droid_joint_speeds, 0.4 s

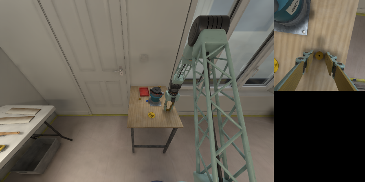R joints 11 51 107 -1 21 -10, 764 -142 26, 0 0 -100, 0 -100 0, 44. Torso joints 147. Base. Camera 67 210 830, 79 0 -61, 0 -100 0

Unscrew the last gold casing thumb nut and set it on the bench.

[0.00, -0.24, 0.01, 0.00, 0.22, 0.53, 0.75, 0.000, 0.000, 0.000, 0.000]
